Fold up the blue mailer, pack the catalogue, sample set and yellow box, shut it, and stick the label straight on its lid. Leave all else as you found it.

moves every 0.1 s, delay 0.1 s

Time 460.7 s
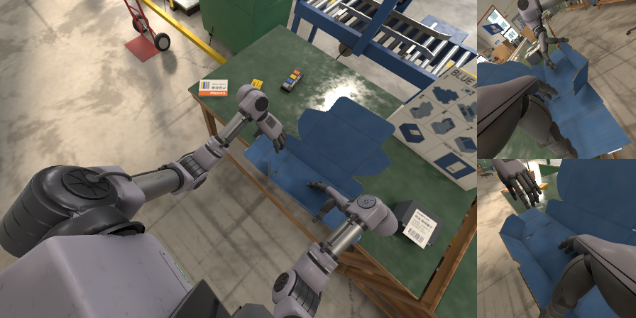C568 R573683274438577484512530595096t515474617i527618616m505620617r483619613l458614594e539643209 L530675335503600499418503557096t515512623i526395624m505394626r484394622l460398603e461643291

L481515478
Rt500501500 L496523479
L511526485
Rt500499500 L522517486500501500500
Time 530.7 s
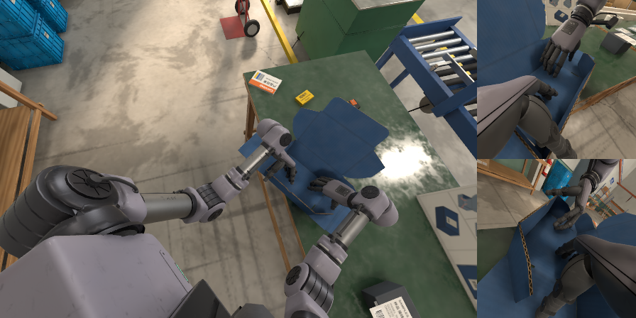C568 R589692281499600503434497575096t515488623i526605624m505607625r484606622l460602603e546638213 L544683296478574436406467494096t514514622i526396625m505393626r484398622l461399604e478645267

L493510499499499505500t500496502r499494499
Rm500497502 Lt500495502r499493499
hold
R499506497 Lt500497501r499492499
R502493495 Lr499491498
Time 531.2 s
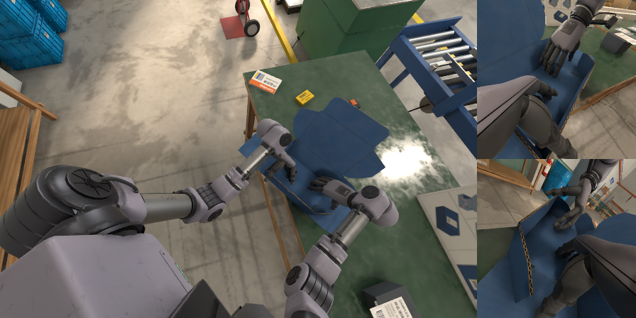C568 R589692281499600503434497575096t515488623i526605624m505607625r484606622l460602603e546638214 L544683296479574436406468494096t515512623i526396625m505393626r484398622l461399604e477645267

R508482488 Lr499490498
R518476475498502499500t501500500m500499500 Lr499490497
R526480464499503500500t502500500m500501499 L494510499r499489497
R529486462500503500500m500502498
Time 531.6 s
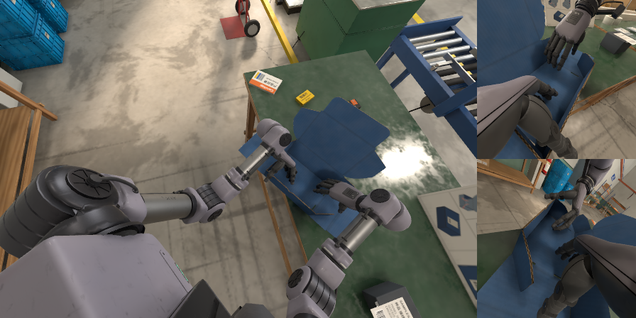C568 R593685275500600500435500576096t513488623i526605624m505604627r484606622l460602603e548639210 L544683296479574436405468494096t515512623i526396625m505393626r484397623l461399604e478645267

R529490462500503500500 Lr499489497
R525495458499503500500t501500500 Lr499488497
R513499455499503500500 Lt500498501r499488496
R492500457500503501500 Lt500499500r499487496
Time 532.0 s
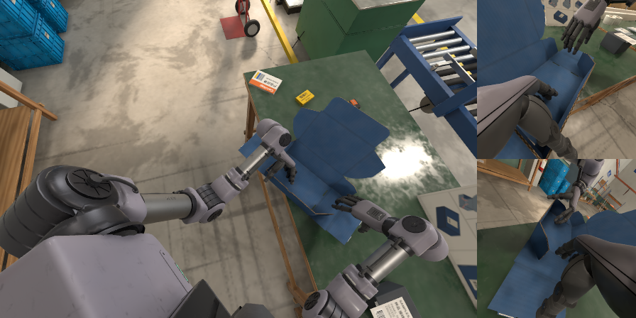C568 R606680257501600500439500579096t515488623i526605624m505606625r484606622l460602603e557641196 L544683296478574436406468494096t515511623i526396625m505393626r484396622l461399604e477645267

R478507466
R477522487 Lr499486496
R482528508 Lt499497501
R485519526 Lt499496501r499486495
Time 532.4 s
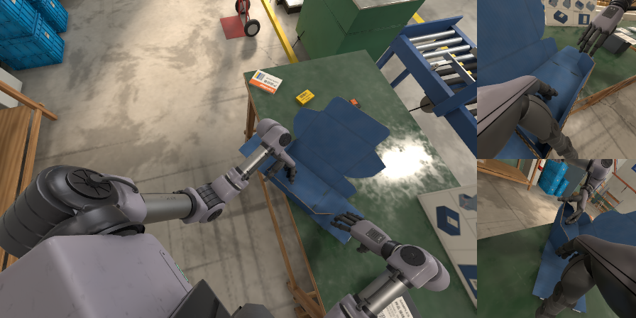C568 R600684244500600500441500581096t515488623i526605624m505606625r484606622l460602603e552646181 L543683296479574436406468494096t515513622i526396625m505393626r484395622l461399604e477645267

R485509536
R484502538
R481500537500499499500 Lt499507497i500505501m500503500r500495498l500499500
R477500532500497499500m500501500 Lt499493503i499513504m500508501r500503499l501502501
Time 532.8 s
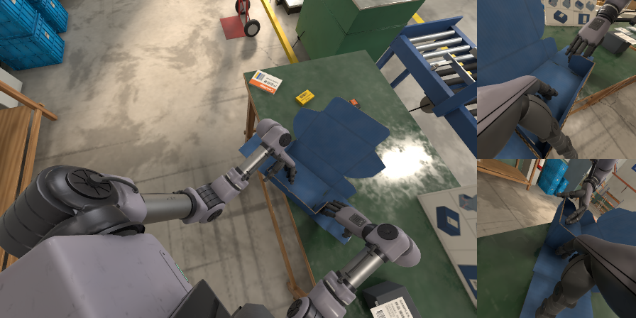C568 R594689258499600500441500581096t515488623i526605624m505606625r484606622l460602603e546646194 L543683296478574436406467494096t515513622i526396625m505393626r484395622l461399604e477645267

R473500523500495500500 Lt500476506i499520504m500512501r500505500l501504502
R470500507500496500500i500502499 Lt500472507i499517502m500510501
R473501497500497500500 Lt499478503i499513499m500515498r500504501
R486501496i500503499 Lt499484500i500508496m500509498r501508501l501504502
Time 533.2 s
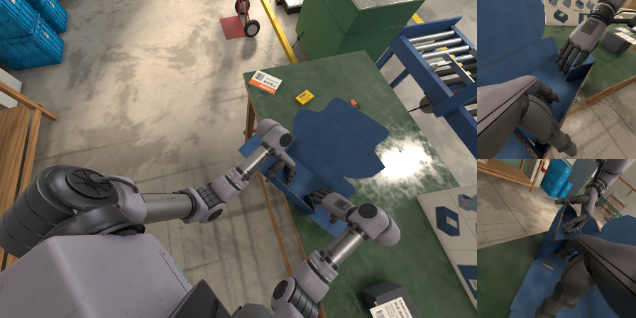C568 R583689267500600500437500578096t515488623i526604625m505607625r484606622l460602603e536646203 L544683296478574436406467494078t517504626i524416629m505405627r484398621l461403606e477645267

Lt498497499i500498497m500503499r501512501l501506503
Ri501505498 Lt497507498i501492499m500496500r501515501l502509503
R499501499 Lt497511498i501490500m500495500
Lt497510498i501493500
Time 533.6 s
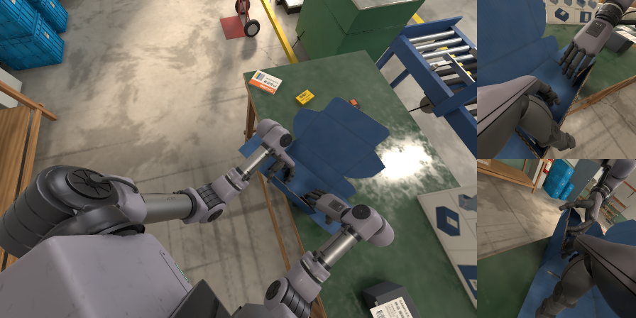C568 R580689267500600500436500577096t515488623i526606624m505607625r484606622l460602603e533647203 L543683296478574437406466493065t519497625i523421626m505413625r485406621l462406607e478645266

Lt498497501i500506499m500508500r500504500l502507501
Lt498495501i499507499r501507500l502510501
R498501499i500504498 Lt498496501m500507500r501510500l503513501
hold
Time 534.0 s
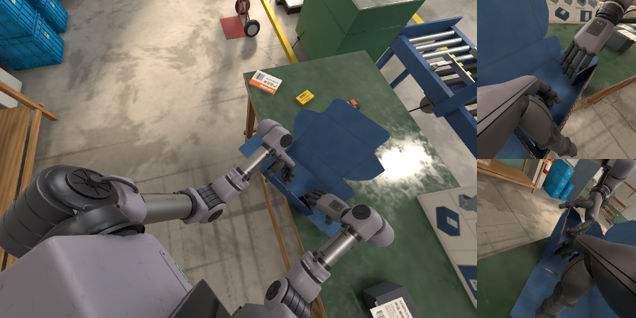C568 R580689267500600500436500577096t515488623i526604625m505607625r484606622l460602603e533647203 L543684296477574437406466493075t517506624i524418626m505414625r486414621l463411608e478645266

Ri500505498 Lt498499500i500499500
R499501499
Lt498499500
R499501500 Lm500499500
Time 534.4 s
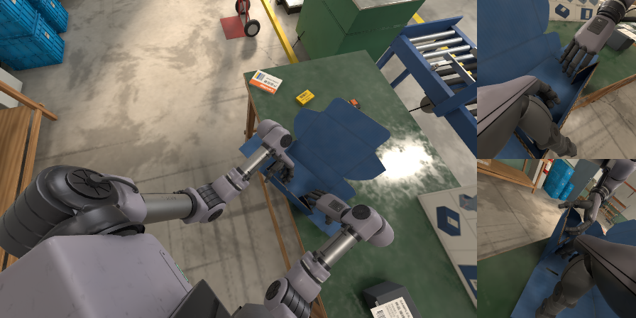C568 R579689267500600500436500577096t515488623i526605625m505607625r484606622l460602603e533647203 L543684296476573436407464493072t517506624i523420625m505418625r487423621l466423609e478645267

Ri500505498
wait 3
Ri500502499
hold
hold
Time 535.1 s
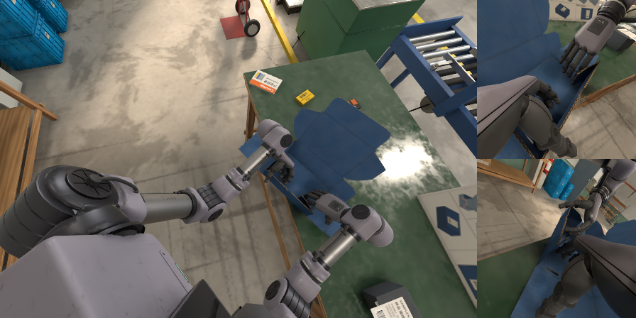C568 R579689267500600500436500577096t515488623i526607624m505607625r484606622l460602603e533647203 L543684296476573436407463493073t517507624i524420625m505417625r487423621l466423609e478645267

Ri500502499
R499502500
R497506500500502500500
R495509501500503500500
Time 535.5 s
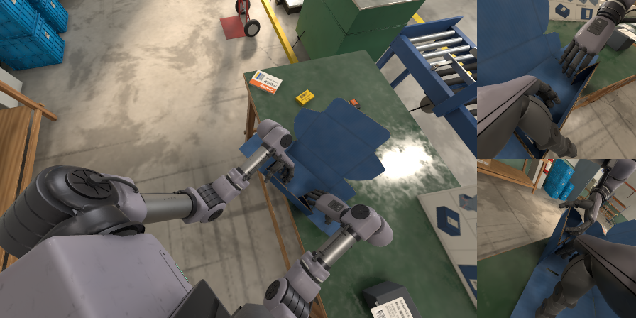C568 R579690267500600500436500577096t515488623i526604625m505607625r484606622l460602603e533647203 L543684296476573436407463493073t517507624i524420625m505417625r487423621l466423609e478645267

R497511501
R499512501
Ri501505497
Rm500502502
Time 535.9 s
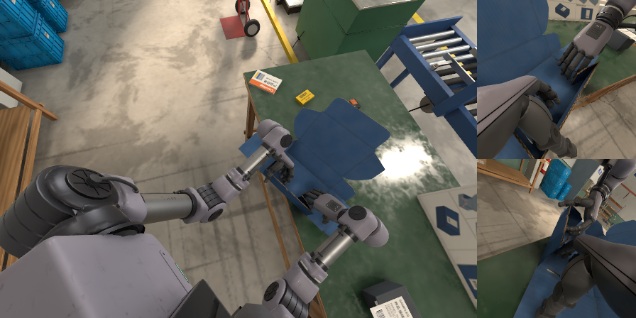C568 R578692268499600502437498578096t516487623i526604625m505605624r484606622l460602603e532647203 L543685296476573436407463493074t516507624i524420625m505417625r487423621l466423609e478645267

hold
Ri501506497
Rm500503503
Rt499501500i501507497
Ri501507497
Ri501507497m500504502
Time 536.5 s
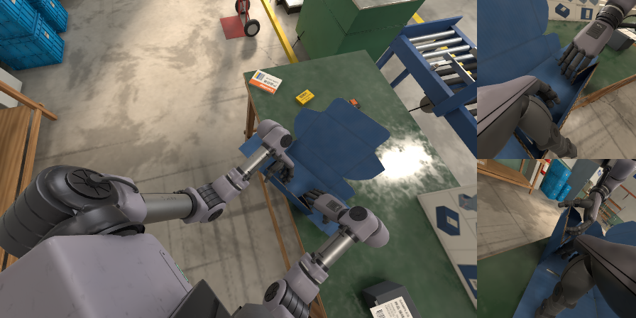C568 R578692268499600503437497578096t516488623i526606624m505605625r484606622l460602603e533647202 L543685296476573436407463493074t516507624i524420625m505417625r487423621l466423609e478645267

R499511500496502499500t498501500
hold
Rm500504501 L498501500499500497500t499499500i500497500m500497500r500497501l499497500
R498511500t499502500i500503498m500504501 L498497501500501492500t499504499i501485500m500487500r499484501l497487498
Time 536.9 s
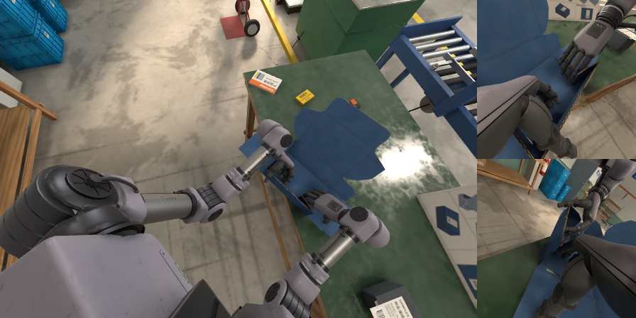C568 R578692268498600503438497578096t515488623i526609623m505606626r484606622l460602603e533647202 L543685296476573436407464493074t516507624i524420625m505417625r487423621l466423609e478645267

Rt499503500 L498494502500502488500t499493501i501490501m500492501r499487500l497487499
Rt499504501i500502499 L497493503500503487500t498495501i501489500m500491500r499486499l497486498
Rt499504501 L498494503500502489500t498498501i501492500m500492500r499489499l498490497
Rt499505501 Lt498505500i501489500m500490500r499488500l498491496
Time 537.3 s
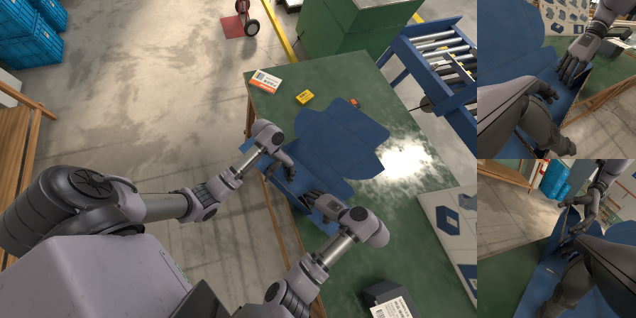C568 R579691268499600503438497578096t515488622i526608623m505607626r484606622l460602603e533647202 L543682296486576437402480497084t516504624i525405626m505405626r485406622l462406607e473647267

L500500501t498510497i501490498m500489499r499489499l498492496
Rt499504501 Lt498513495i501490496m500489497r499489497l498492496
L499501501t498516492i501490495m500489495r499489495l498491494
Ri500502499m500501501 L499501501t499516491i501489494m500489494r499490495
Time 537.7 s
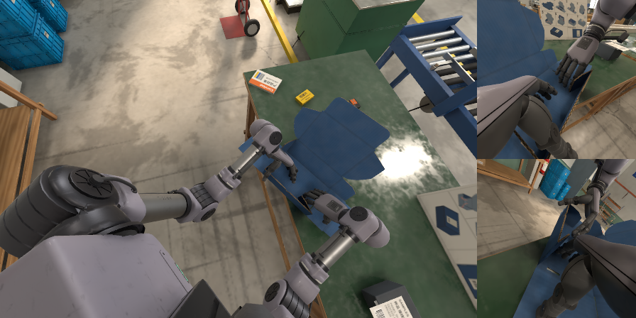C568 R579691267499600503438497578096t515489623i526608623m505608625r484606622l460602603e533647202 L543682296488577437402482497096t515517621i526392623m505391624r484391620l460396602e472647268

L500501501t500513492i501491495m500491495r499491495l498491493
L500501501t500511493
Ri500503498 L500501500i500498498
L500501500
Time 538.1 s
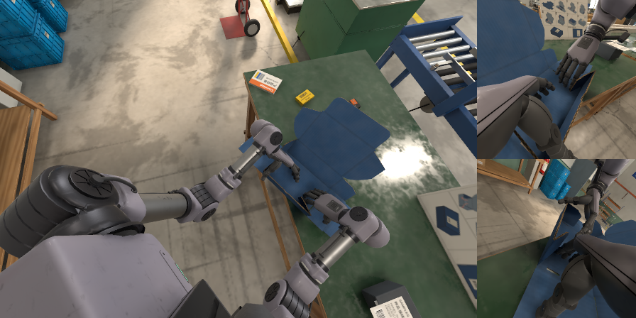C568 R579691267499600503438497578096t515489623i526606624m505607625r484606622l460602603e533647202 L544682296488577437402482496096t516523617i527382617m505381618r483381614l458388596e472647268

Rm500501501 L500501500t498509494
L500501500t498501499
Ri500505498 L500502500t498499500
Ri501505497m500501501 L500502500t498498500
L500502500t498496501
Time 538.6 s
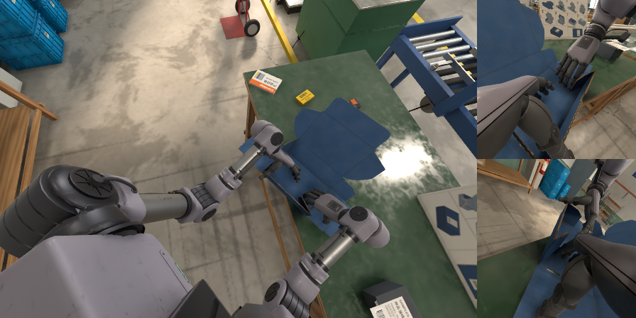C568 R579692267499600503438497578096t515489623i526606624m505607625r484606622l460602603e533647202 L544683296488577437402482497096t515535611i527382616m505380618r483380614l458387595e473647267

L500502499
L500502499
Ri500505497
Lt498497502
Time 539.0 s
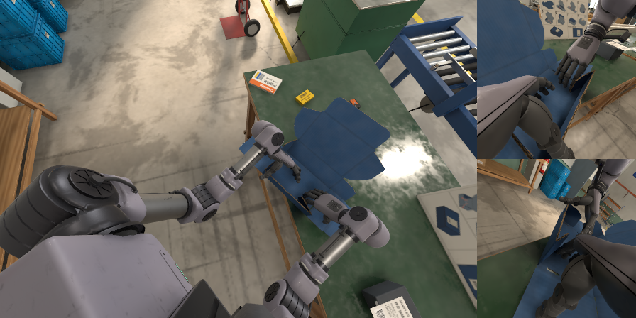C568 R579692267499600503438497578096t515489623i526607624m505607625r484606622l460602603e533647202 L545683296488577437402482497096t515535609i527382616m505380618r483380614l458387595e473647267

Lt497497502
hold
Lt497498501
Rm500500502 L499504500500500503500
L498506500500500508500
L498508500499501509500t497498501
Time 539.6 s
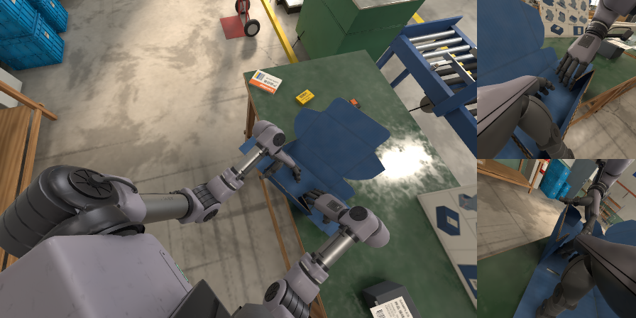C568 R579692267499600502438497578096t515489623i526607624m505607625r484606622l460602603e533647202 L545683296485576437402478496096t514535609i527382616m505380618r483380614l458387595e474647267

L498511500499501507500
L496513499t499495504m500502500r500501501l500501500
Rm500499502 Lt501486509i500505502m500505501r500503503l501503503
Rt498503500i500505497 Lt501477513i500509504m500507502r500503503l501504503
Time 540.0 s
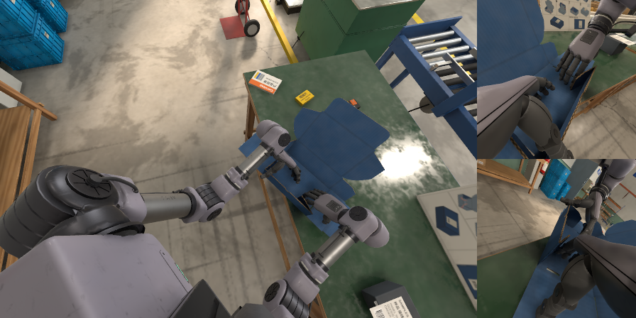C568 R579692267499600502438497578096t515489623i526607624m505607625r484606622l460602603e533647202 L545684296481576438403474497096t514535610i527382616m505381618r483384615l458389597e477645267

L494512498498499506500t499475512i500510504m500506502
Lt498479509i500507503m500504502r500503502
Lt497487506i500502501m500501501
Lt497494502i501498499m500499500
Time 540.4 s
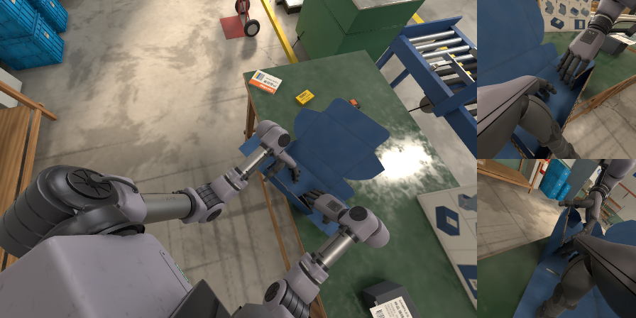C568 R579692267499600502438497578096t515489622i526607624m505607625r484606622l460602603e533647202 L545684296482577438403475497096t518519620i526393621m505388620r483384616l459392599e477646267

Lt497499500i501495498m500498499
Lt497499500i501495498m500497499
Lt497503498i501495498
L492512498t497504497i501496498m500498499
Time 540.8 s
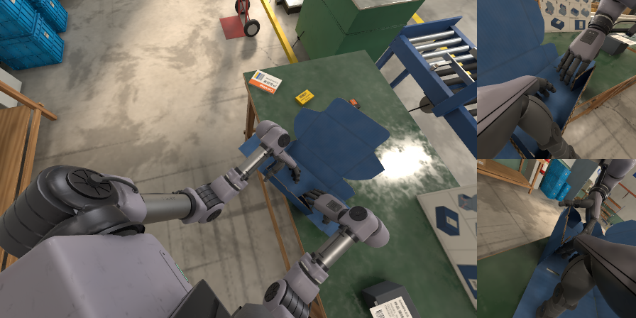C568 R579692267499600502438497578096t515489622i526608624m505607625r484606622l460602603e532647202 L546684296483577438403475496096t518520620i527388619m505386620r483385616l459392599e477646267

Lt497504497i501496498m500498499
R501506501 Lt497504498
R508497504 Lt498504498
R523493506m500498502 L492512498497500507500t498504498i500499500m500499500
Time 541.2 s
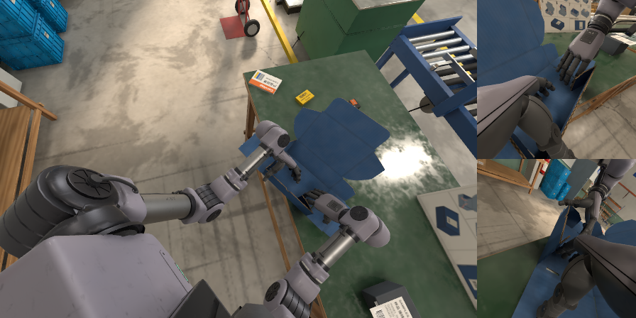C568 R579691268499600502438498578096t514491623i526608623m505608626r484606622l460602603e533647202 L546684296483577438403476496096t517525617i527383617m505384619r483385616l459392599e476646267

R539494507498500499500t501498501i500504498m500498500 Lt498503498i500499500
R547498499t501497500i500499500m500500498 Lt498504497
R547499485500503499500t501497500i500498501
R542498473500510499500t501498500m500501499
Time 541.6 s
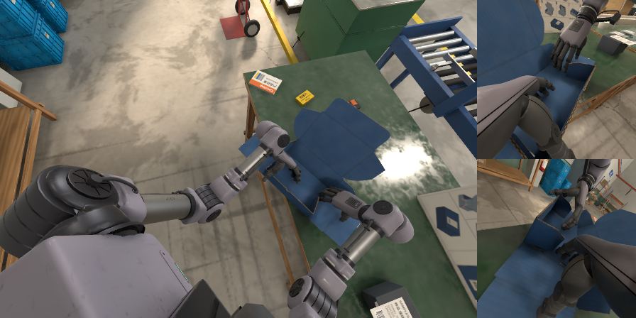C568 R597689269500600500438500579096t514490623i526605624m505606626r484606622l460602603e548642205 L546684296483577438403476497096t517525617i527382617m505383619r483385616l459392599e476646266

R535496467500518500500
R532495475501522500500
R533496491501522500500
R536498509500519500500
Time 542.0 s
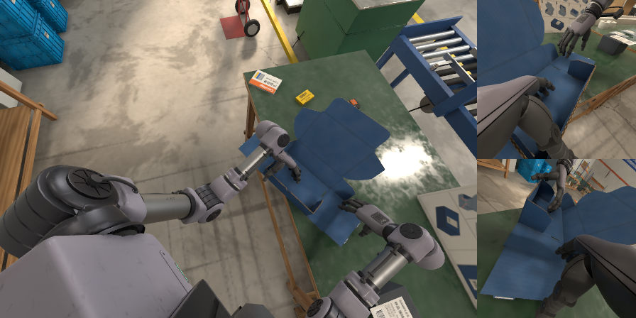C568 R614687258500600500462500592096t515488623i526606624m505606625r484606622l460602603e558641194 L546684296483577438403476496096t517523617i527382617m505383619r483385616l459392599e476646267

R536500526500515500500 Li500499500
R519502534500508499500
R491504531500498499500
R470506516500491499500
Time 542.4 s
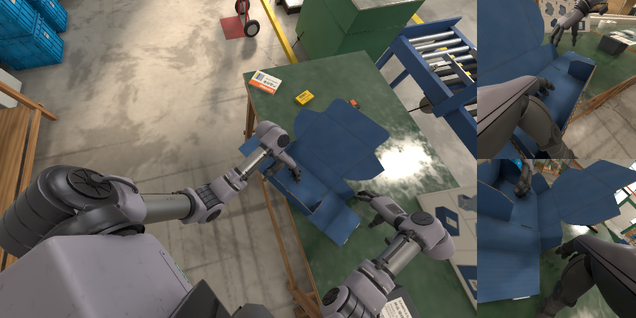C568 R626687267499600500479499598096t515488623i526606624m505606625r484606622l460602603e565634202 L546684296483577438403476497096t517523617i527381616m505383619r483386616l459392599e476646266

R462506494500486499500
R459506482500482500500
R456505482500478500500 Lm500499500
R455504489500479500500
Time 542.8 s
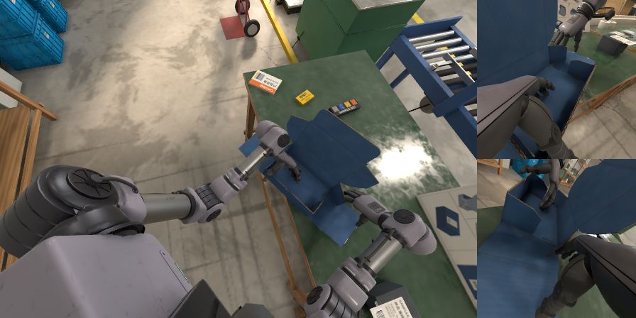C568 R610689266500600501457500591096t515488623i526606624m505606625r484606622l460602603e558639202 L546684296483577438403476497096t517523617i527381616m505383619r483385616l459392599e476646267

R454503495499482501500
R458502505499487501500
R462501517
R471502524
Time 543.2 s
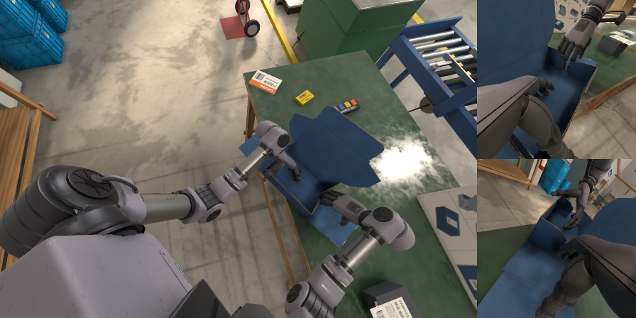C568 R592689267501600501438500579096t515488623i526606624m505606625r484606622l460601603e546644202 L545684296483577438403476497096t518523617i527381616m505382619r483387617l459392599e476646266

R486502527
R498500524l500502499
R501500512
hold
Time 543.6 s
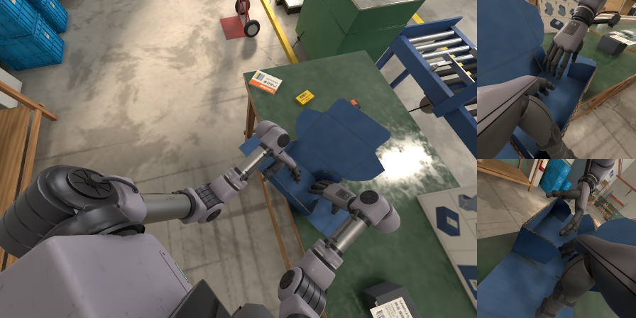C568 R587689277500600500437500578096t515488623i526606624m505606625r484606622l460602603e542641211 L545684296483577438403476497096t517523617i527381616m505382619r483387617l459392599e476646267

Rl500501499
hold
hold
R495498495501501501500
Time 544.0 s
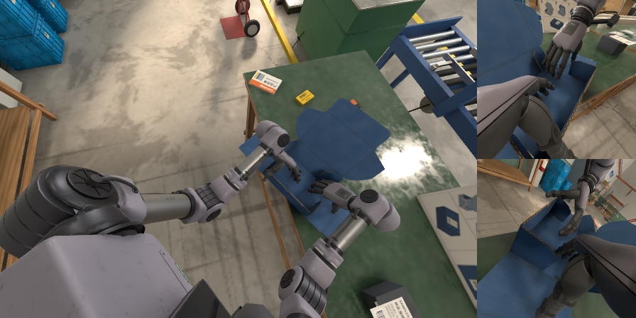C568 R587689277500600500437500578096t515488623i526606624m505606625r484606622l461600604e542641211 L545684296483577438403476497096t517523617i527381616m505382619r483387617l459392599e476646267

R490492488504501503500
R489482484507502504500t500503501i500497501m500497500r500497500l500501500
R494469486510502505500
R498459488513501506500t500506501m500497500r500497500l500498501
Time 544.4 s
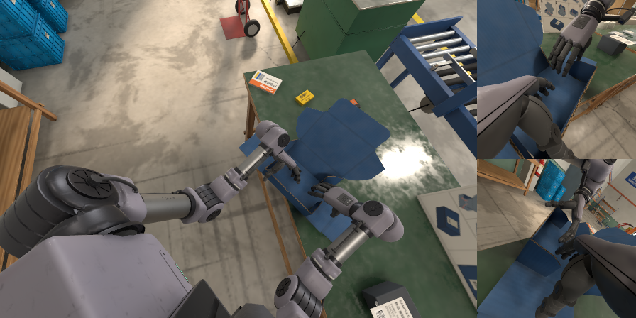C568 R584683273496600508439491579096t515489623i526604625m505605625r484604622l461600604e540644205 L545684296483577438403476497096t517523617i527381616m505382619r483386617l459392599e476646267

R500456489514501506500i500495501m500495500r500496500
R500467491510501505500t500510502i500495501m500498500
R499485495505501503500t500501500i500499500r500499500l500501500
Rt500501500i500501500m500499500r500499500l500499500
